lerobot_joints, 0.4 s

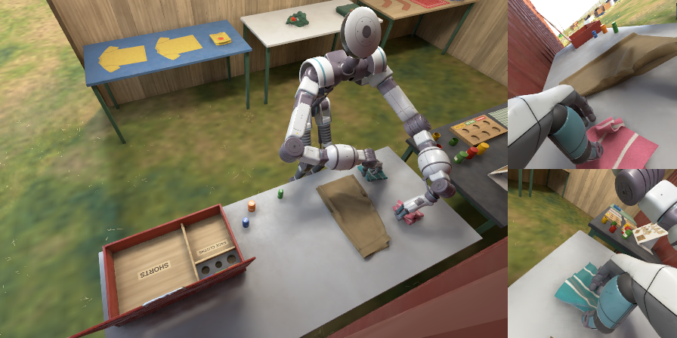R joints 91 44 -90 115 82 -48 -23, 545 4 33, -1 -1 -100, 0 100 -1, 45, tips 21 25 153, 29 90 154, 6 90 154. L joints 87 16 -61 53 90 -72 -65, 864 -2 31, 0 0 -100, 0 100 0, 45, tips 21 -25 153, 30 -91 154, 6 -90 154. Torso joints 468. Base. Camera 1200 -1077 1369, -57 25 -78, 39 92 0
{"right_j1.pos": 91.1, "right_j2.pos": 43.8, "right_j3.pos": -90.1, "right_j4.pos": 114.7, "right_j5.pos": 82.1, "right_j6.pos": -48.1, "right_j7.pos": -23.5, "right_grip.pos": 37, "right_thumb_x.pos": 21.1, "right_thumb_y.pos": 25.3, "right_thumb_z.pos": 153.1, "right_index_x.pos": 29.5, "right_index_y.pos": 90.1, "right_index_z.pos": 154.4, "right_middle_x.pos": 5.9, "right_middle_y.pos": 90.5, "right_middle_z.pos": 154.4, "left_j1.pos": 87.2, "left_j2.pos": 15.6, "left_j3.pos": -60.6, "left_j4.pos": 52.7, "left_j5.pos": 89.7, "left_j6.pos": -72.4, "left_j7.pos": -65.2, "left_grip.pos": 38, "left_thumb_x.pos": 20.8, "left_thumb_y.pos": -24.8, "left_thumb_z.pos": 153.5, "left_index_x.pos": 29.8, "left_index_y.pos": -91.0, "left_index_z.pos": 154.3, "left_middle_x.pos": 5.7, "left_middle_y.pos": -90.4, "left_middle_z.pos": 154.2, "t1.pos": 468.3, "forward.pos": 0.0, "left.pos": 0.0, "turn_left.pos": 0.0}

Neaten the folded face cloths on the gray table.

{"right_j1.pos": 93.3, "right_j2.pos": 44.4, "right_j3.pos": -90.0, "right_j4.pos": 116.1, "right_j5.pos": 83.7, "right_j6.pos": -49.0, "right_j7.pos": -22.6, "right_grip.pos": 37, "right_thumb_x.pos": 21.0, "right_thumb_y.pos": 25.4, "right_thumb_z.pos": 153.3, "right_index_x.pos": 29.4, "right_index_y.pos": 90.2, "right_index_z.pos": 154.4, "right_middle_x.pos": 5.9, "right_middle_y.pos": 90.6, "right_middle_z.pos": 154.3, "left_j1.pos": 88.1, "left_j2.pos": 16.3, "left_j3.pos": -60.2, "left_j4.pos": 54.7, "left_j5.pos": 89.7, "left_j6.pos": -73.6, "left_j7.pos": -63.4, "left_grip.pos": 38, "left_thumb_x.pos": 21.1, "left_thumb_y.pos": -24.1, "left_thumb_z.pos": 153.3, "left_index_x.pos": 29.8, "left_index_y.pos": -91.1, "left_index_z.pos": 154.2, "left_middle_x.pos": 5.7, "left_middle_y.pos": -90.4, "left_middle_z.pos": 154.2, "t1.pos": 468.6, "forward.pos": 0.1, "left.pos": 0.0, "turn_left.pos": 0.0}
